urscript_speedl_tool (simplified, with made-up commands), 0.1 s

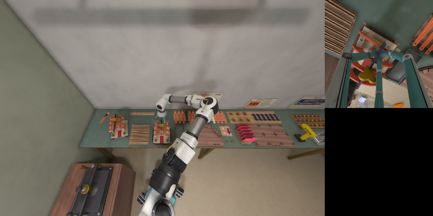R -7 971 546, 0 100 1, 100 0 -1, 0, tips 0 -8 199, 5 4 199, -4 4 199. Base. Head -59 53. Camera 1152, 0 80 60, 100 0 0

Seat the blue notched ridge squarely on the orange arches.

speedl(in_tool([0.009, 0.001, -0.001, 0.00, 0.00, 0.00]), a=5)
rq_move(206)
set_thumb([0.000, 0.000, 0.000])
set_index([0.000, 0.000, 0.000])
set_middle([0.000, 0.000, 0.000])
set_base([0.000, 0.000, 0.00])
set_head([0.00, 0.00])
